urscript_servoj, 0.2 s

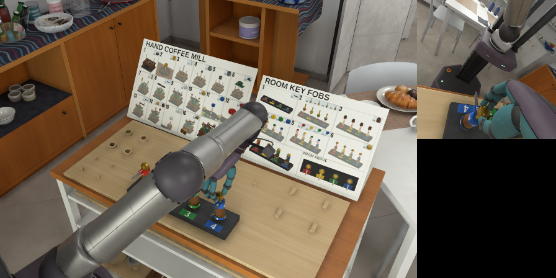R joints 35 49 53 68 -21 113 -153, 498 -62 961, 0 0 -100, -98 21 0, 18, tips 15 35 123, 23 68 125, 6 68 125, -10 43 57, -22 42 52. Torso joints 585. Base. Camera -104 -610 1783, 56 55 -61, 69 -72 -1
servoj([0.6106, 0.8514, 0.9168, 1.1862, -0.3660, 1.9757, -2.6640])
rq_move(207)
set_thumb([0.015, 0.035, 0.123])
set_index([0.023, 0.068, 0.125])
set_middle([0.006, 0.068, 0.125])
set_ring([-0.010, 0.043, 0.057])
set_little([-0.022, 0.042, 0.052])
set_torso([0.585])
set_base([0.000, 0.000, 0.0000])

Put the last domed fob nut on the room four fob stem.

servoj([0.6017, 0.8728, 0.9106, 1.1726, -0.3716, 1.9751, -2.6673])
rq_move(246)
set_thumb([0.017, 0.050, 0.118])
set_index([0.022, 0.060, 0.123])
set_middle([0.006, 0.060, 0.122])
set_ring([-0.011, 0.043, 0.057])
set_little([-0.021, 0.041, 0.052])
